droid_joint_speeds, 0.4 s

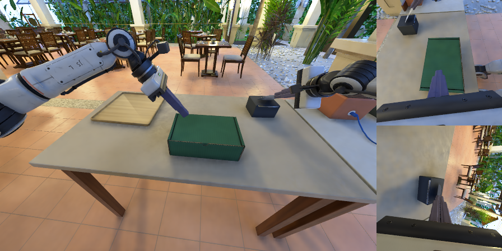R joints 109 53 -109 88 -113 41 -47, 715 -312 147, 82 9 -57, 57 6 82, 0. L joints 92 41 -74 90 -71 76 -28, 528 79 143, 12 -58 -81, -98 -21 0, 0. Torso joints 202. Base. Head 8 40. Camera 155 12 400, 76 11 -64, 14 -99 0

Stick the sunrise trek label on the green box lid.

[0.28, 0.03, 0.00, 0.35, -0.04, 0.30, 0.26, 1.00, 0.00, 0.00, 0.00, 0.00, 0.00, 0.00, 0.00, 1.00, -0.002, 0.000, 0.000, 0.000, 0.00, 0.00]
